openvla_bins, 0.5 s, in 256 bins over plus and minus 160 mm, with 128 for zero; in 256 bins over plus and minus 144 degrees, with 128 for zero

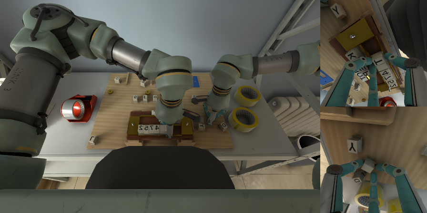R 230 45 575, 8 67 74, 41 -70 59, 30, tips 0 -37 147, 13 8 146, -14 8 146. L 28 66 479, -1 56 83, 2 83 -56, 24, tips 0 38 147, 10 -6 147, -8 -7 147. Base. Head 0 54. Camera 1423, 0 -58 -81

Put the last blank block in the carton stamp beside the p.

128 128 128 128 128 128 34 128 132 128 124 125 128 132 126 128 128 128 128 128 128 128 44 128 128 128 128 128 128 126 129 127 128 128 128 128 128
